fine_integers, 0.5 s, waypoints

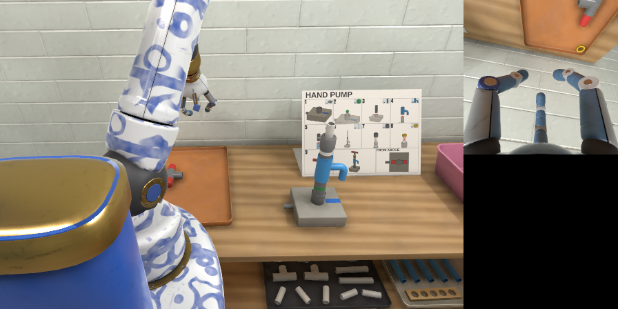R 611 -67 1017, 50 -6 -86, 34 93 13, 47, tips 0 -32 146, 27 16 147, -28 16 147. Base. Camera -340 -145 1442, 84 -3 -54, -4 -100 -1
61077,-6731,101732,4948,25623,530,4740,0,-3167,14630,2743,1572,14687,-2758,1586,14698,0,0,0

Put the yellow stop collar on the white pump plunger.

68337,4664,91958,-1915,29025,129,4735,0,-3185,14636,2733,1571,14693,-2783,1601,14705,-1,3,1
